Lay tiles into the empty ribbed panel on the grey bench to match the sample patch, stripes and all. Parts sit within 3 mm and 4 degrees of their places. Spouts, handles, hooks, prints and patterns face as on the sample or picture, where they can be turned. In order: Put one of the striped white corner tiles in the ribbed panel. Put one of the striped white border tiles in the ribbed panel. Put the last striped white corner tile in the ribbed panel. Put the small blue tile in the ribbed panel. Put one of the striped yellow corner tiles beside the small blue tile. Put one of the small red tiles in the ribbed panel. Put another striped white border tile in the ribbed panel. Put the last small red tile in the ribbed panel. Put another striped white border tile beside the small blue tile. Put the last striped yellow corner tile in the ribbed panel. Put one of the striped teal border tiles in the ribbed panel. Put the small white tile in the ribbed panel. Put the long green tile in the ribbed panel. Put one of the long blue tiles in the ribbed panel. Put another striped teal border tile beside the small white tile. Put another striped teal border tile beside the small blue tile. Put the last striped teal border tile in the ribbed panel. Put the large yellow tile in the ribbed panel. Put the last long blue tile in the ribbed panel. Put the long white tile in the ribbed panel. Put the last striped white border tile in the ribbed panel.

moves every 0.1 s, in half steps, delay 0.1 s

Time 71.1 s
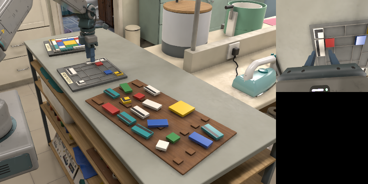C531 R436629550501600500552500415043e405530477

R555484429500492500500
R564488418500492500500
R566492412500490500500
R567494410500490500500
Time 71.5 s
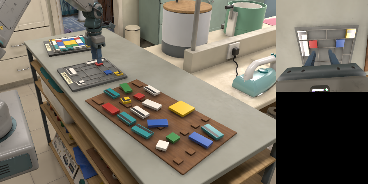C531 R449625533501600501557500418043e413518467

R569496411499490502500e531470461
R569498411499490502500e531476461
R567500413498490499500
R569500411498490499500
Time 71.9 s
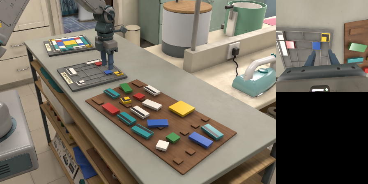C531 R462625516500600501563500422043e418514460

R569500411500490500500
R569502411500490500500
R567504413500490500500
R566506412500490500500
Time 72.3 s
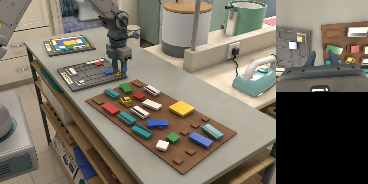C531 R479625494501600500570500428043e429510448

R564508418498492499500
R557510425498492499500
R545510441500494500500
R534508455500496500500
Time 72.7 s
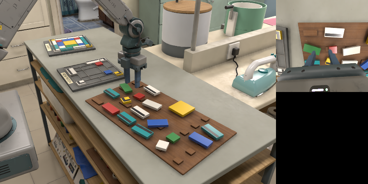C531 R490627479501600500574499432043e435510442

R524504470500496500500
R514502483
R506500492
R503500497
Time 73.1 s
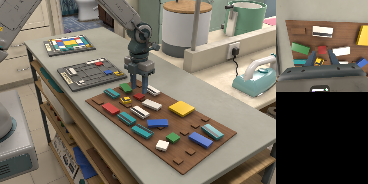C531 R496628471501600500576500434043e439510438

hold
hold
R500512500
R497522500
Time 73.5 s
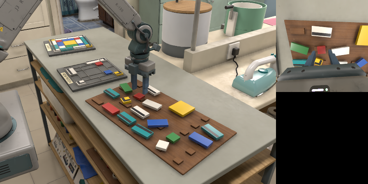C531 R496629471501600500575500434043e439511439

R499526502
R500520500498500499500
R500514500
R500508500
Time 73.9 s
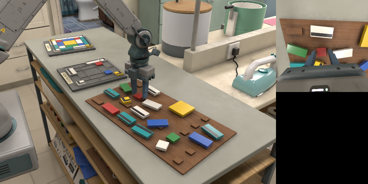C531 R496633471501600499575499434043e441513440

hold
R500500500
R500500500500500500460
R500500500500500500460
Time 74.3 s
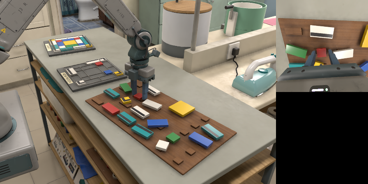C531 R496634471501600499575499434043e441513440

R500500500500500500469
hold
R500498500
R500486500
R499474502
R487468510500502500500
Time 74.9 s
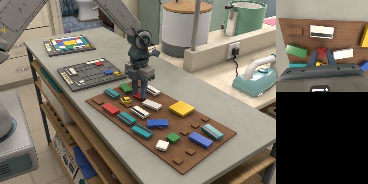C531 R496633471501600499575499434031e440513440

R472472521
R454476538500506500500
R440482549500508500500
R430486559500508500500
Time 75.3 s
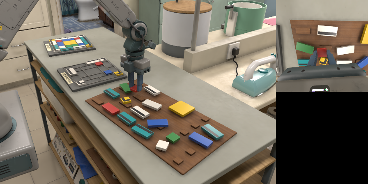C531 R489626477501600500573499432031e432508442

R422490565500508503500
R419494569500510503500
R419496569500510500500
R421498567500510500500
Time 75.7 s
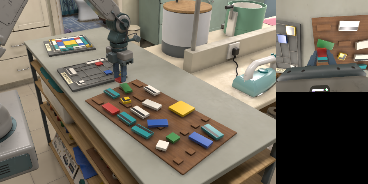C531 R474624490500600500569500428031e425507446

R421500567500510500500
R419500569500510500500
R419500569502510501500
R419502569502510501500
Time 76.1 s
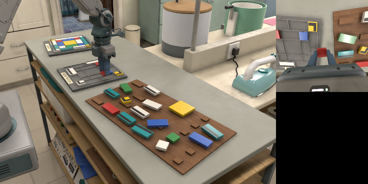C531 R454624507501600499563499422031e413507455

R419504569500508500500e450514537
R418506567500508500500
R421508567501510498500
R430512559502510501500
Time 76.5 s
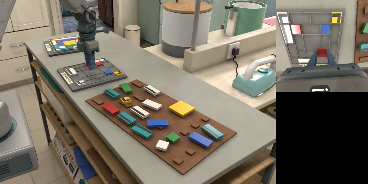C531 R439625520500600500558499419031e406510461

R439516551502508501500
R453518539
R466516529500504500500
R479514519
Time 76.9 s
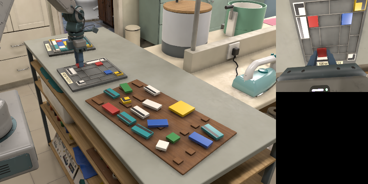C531 R425628531500600500553500415031e399515467

R490510510
R495506503
hold
R500500500
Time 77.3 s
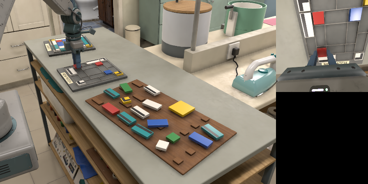C531 R422631534500600500552500415031e397517470

hold
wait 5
R500504500
R500510500
R500512500
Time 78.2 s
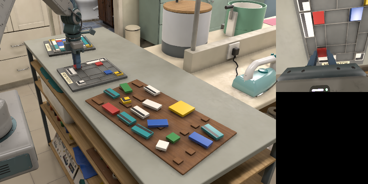C531 R422632534500600500552500415031e397518470

R500512500
R500510500
R500508500
R501504498501500498500
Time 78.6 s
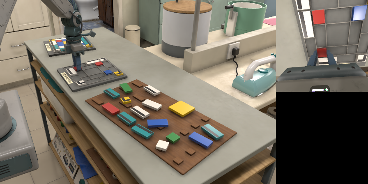C531 R422634535500600500552500415031e398519471

hold
hold
hold
R500500500500500500512
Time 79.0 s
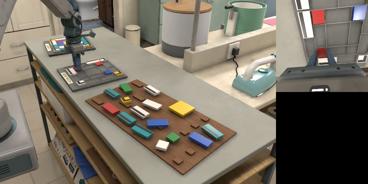C531 R422634534501600501552500415031e397519471

hold
hold
hold
R500494500
R500480500
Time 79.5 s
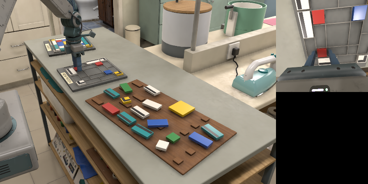C531 R422634534501600501552500415043e397519471

R505472494500504500500
R516470480500508500500
R531472461500516500500
R545478444499526502500
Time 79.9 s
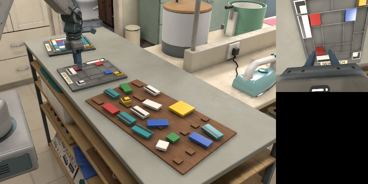C531 R425629532501600501548500412043e397516468

R558482431499532502500
R567488420500536500500
R572492414500538500500
R569494414500540500500
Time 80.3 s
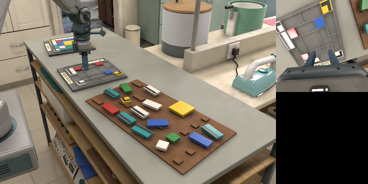C531 R437625516501600501525500403043e401509461

R570496415498540499500
R570498415498538499500
R572500414500538500500
R572500414500538500500
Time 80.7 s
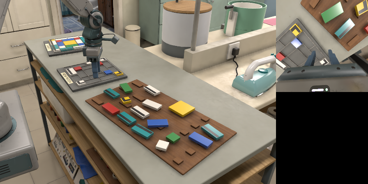C531 R453625497501600500496500400043e407504454

R570500416500538500500
R570500415500540500500
R570500415500540500500e530500485
R572502414498538499500
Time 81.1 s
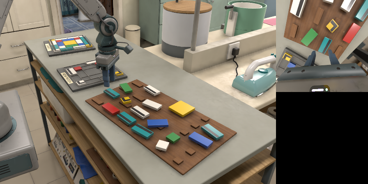C531 R470625476501600501463501407043e416502447

R570506415498538499500
R572508414500538500500
R567508420500536500500
R559510430500532500500
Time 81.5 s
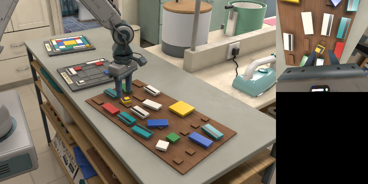C531 R484626460501600500441501419043e422504445

R548510444500526500500
R536508455500520500500
R524504470500514500500
R514502483500508500500
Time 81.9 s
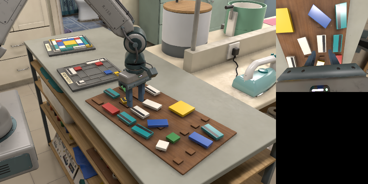C531 R494628448500600500427500432043e431507442

R506500492
hold
hold
hold
R500512500
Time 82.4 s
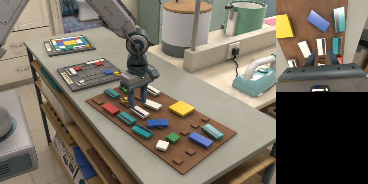C531 R494628447500600500426500433043e432507441

R500524500
R502526501
R503518500
R500512500
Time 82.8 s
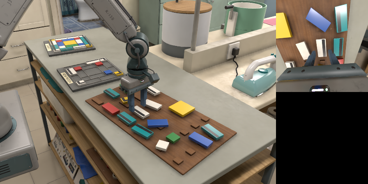C531 R495632447500600500426500433043e434509442

R500508500
R500504500
R500500500500500500460
R500500500500500500460
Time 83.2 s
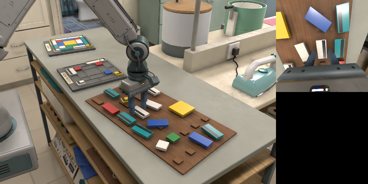C531 R495634447500600500426500433043e435510443

R500500500500500500460
R500500500500500500490
R500498500500500500490
R500486500500500500490
R499474502500498500500
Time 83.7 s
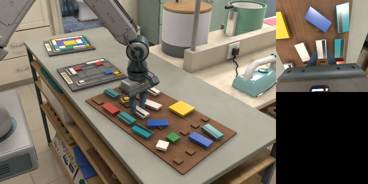C531 R495634447500600500426500433031e435510443

R492470514500492500500
R483472530500482500500
R471476551500470500500
R459482570500458500500
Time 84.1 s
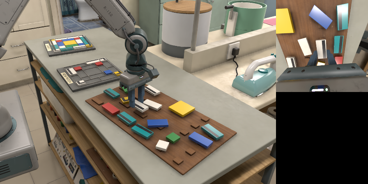C531 R492627451500600500433500426031e429506442

R451486584500450500500
R449490592500446500500
R446494595500444500500
R446496595500442500500
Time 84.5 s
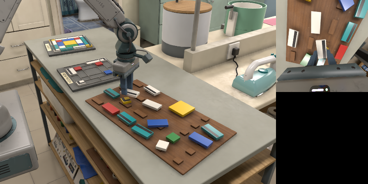C531 R483625467500600500460500408031e424504445

R448500594500442500500
R448504594500444500500
R446508595502444501500
R448508594502444501500
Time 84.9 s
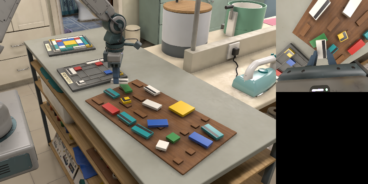C531 R472625488501600500503500400031e419506450

R454512583500450500500
R458516571501456498500
R468516556501466498500e490522528
R477516541502476501500e491520524
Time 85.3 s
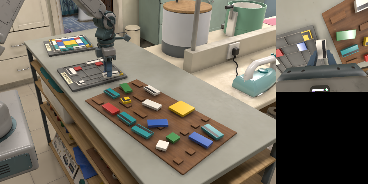C531 R460628508501600500543500410031e416512459

R487514526502486501500e497516516
R493512512500492500500e502508510
hold
hold
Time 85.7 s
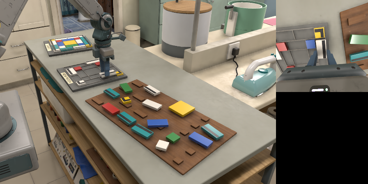C531 R458631513500600500552500414031e416514461

R500500500
R500500500
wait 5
R502504501
R502510501
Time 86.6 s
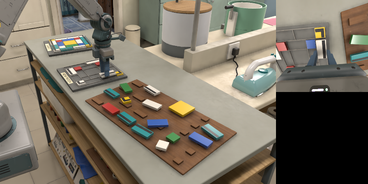C531 R458631513501600500552500414031e416514462

R502512501
R500510500
R501508498
R501506498
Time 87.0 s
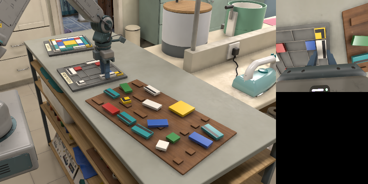C531 R458633514501600500552500414031e417515462

R500504500
hold
hold
hold
R500500500500500500512
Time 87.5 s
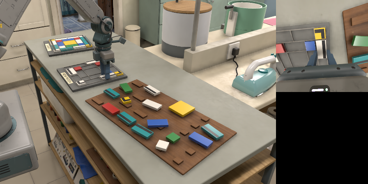C531 R458634514501600500552500414031e417516463

hold
hold
hold
R500492497
R500480497
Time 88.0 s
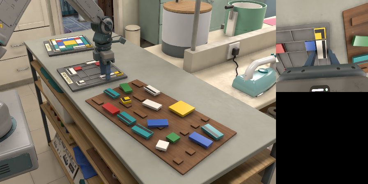C531 R458634514501600500552500414043e417516462

R503472493
R509470482
R519474464500502500500
R529478444500504500500
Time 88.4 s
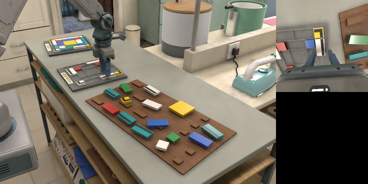C531 R459629512501600500552500414043e416513460

R538484430500506500500
R543488421500506500500
R542494416500506500500
R543498414499506502500
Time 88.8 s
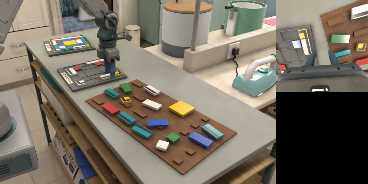C531 R467625495501600501548500412043e420506449

R542502416500506500500
R542506416498506499500
R541506420498506499500
R536508429
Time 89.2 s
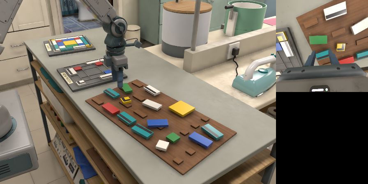C531 R477626477501600500544500410043e426504442

R531510443500504500500
R522508456500504500500
R514504470
R508502483
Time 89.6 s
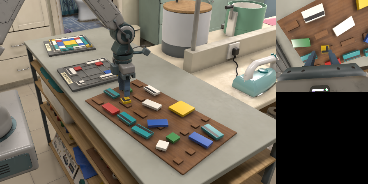C531 R482628465501600500541500409043e430503438

R505500494
hold
hold
hold
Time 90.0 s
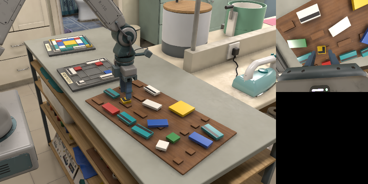C531 R483628464501600500541500409043e430503437

R500512500500502500500
R500524500
R500526500
R500520500
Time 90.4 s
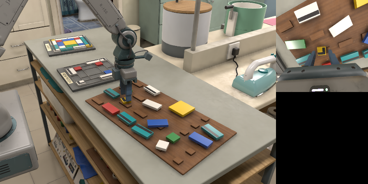C531 R483632464501600500541500409043e432505439

R500514500
R500510500
hold
R500500500500500500460
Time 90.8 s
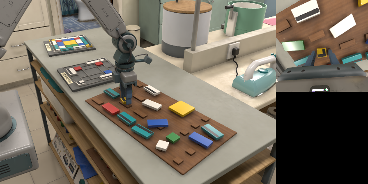C531 R483634464501600500541500409043e433506440

R500498500500500500460
R500500500499500502469
hold
R500498500500500500500
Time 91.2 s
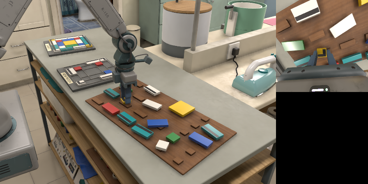C531 R483634464500600499541499409031e433507440

R501486498
R499474502500502500500
R487470513500508500500
R474472526500514500500
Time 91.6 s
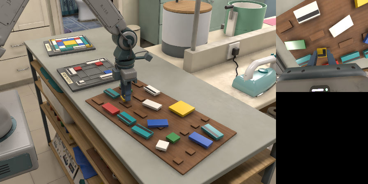C531 R483630464500600500539500408031e432505439

R456476545500524500500
R441480558500532500500
R428486570500540500500
R421490575500544500500
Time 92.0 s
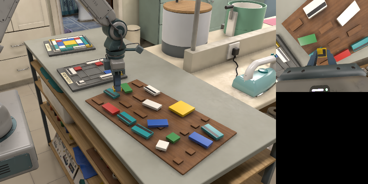C531 R470625477500600500516500401031e420502444

R419494579500544500500
R420496580500546500500e435508543
R420500580500546500500
R419500581500546500500
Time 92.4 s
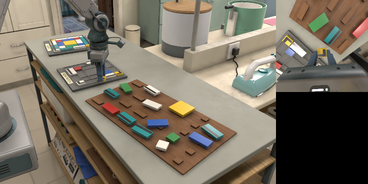C531 R455624492500600500486500401031e410503450

R419500579500546500500
R420500580501546498500
R420502580501544498500
R419504579502546501500
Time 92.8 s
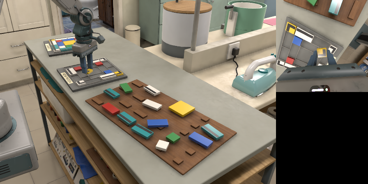C531 R437624510501600500454500411031e396506459

R419506579502546501500
R422508578500544500500
R430514572500540500500
R441516560503536500500
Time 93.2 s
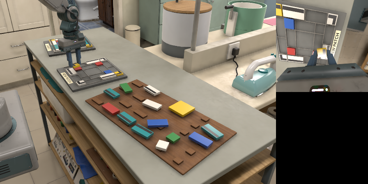C531 R420626527500600500427500431031e384513467

R454516545503528500500
R465516534500520500500
R480516522500512500500
R490512512502506501500
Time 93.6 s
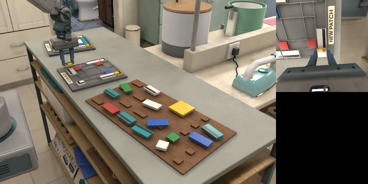C531 R410630537501600500415501447031e376521473

hold
R500500500
hold
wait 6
R500506500498500499500
